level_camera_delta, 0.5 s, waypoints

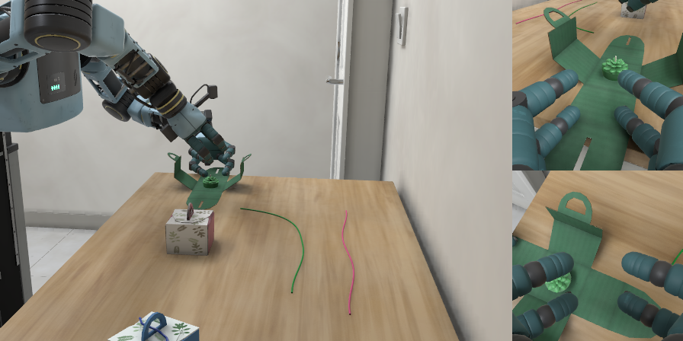R -77 305 1175, 60 77 20, 33 -1 -95, 33, tips 18 -24 109, 19 25 109, -19 24 109, -19 -24 109. L -93 360 1305, 24 21 -95, -97 0 -24, 32, tips 19 24 131, 19 -24 131, -19 -24 131, -19 24 132. Base. Camera 1237, 0 27 96, 100 -1 0

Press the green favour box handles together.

R485510472496418505501t500499500i500500500m500500500r500500500 L502486512500500500499i500500500m500499500r500500500 B500500500
